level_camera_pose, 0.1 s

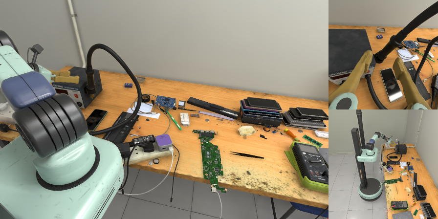R -345 358 643, 57 45 69, 78 -2 -63, 47. Camera 539, 2 61 79, 100 -4 0
R414590411557545569578498437047

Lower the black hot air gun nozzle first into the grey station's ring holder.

R413588409557545569578498437047
